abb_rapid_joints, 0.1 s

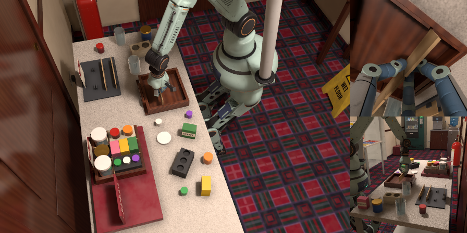R joints -23 23 118 -18 35 32, 372 131 69, 0 -13 -99, 99 10 -2, 0, tips 0 -11 146, 5 4 145, -6 3 146. Torso joints 255. Base. Camera 502 1058 1260, -12 -54 -83, -97 23 0
MoveAbsJ [-22.5,23.4,118.2,-18.1,34.7,31.9], vmax, fine, tool0;
g_MoveTo 0.4;
Set_thumb [0.0,-11.2,146.2];
Set_index [5.2,4.3,145.5];
Set_middle [-5.7,3.4,146.2];
Set_torso [255.0];
Set_base [0.0,0.0,0.0];

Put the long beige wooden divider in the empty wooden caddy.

MoveAbsJ [-22.6,23.2,118.7,-18.4,34.2,32.4], vmax, fine, tool0;
g_MoveTo 0.0;
Set_thumb [0.0,-0.8,140.9];
Set_index [-7.0,-3.8,137.3];
Set_middle [8.4,-4.6,137.0];
Set_base [-0.2,0.1,0.0];
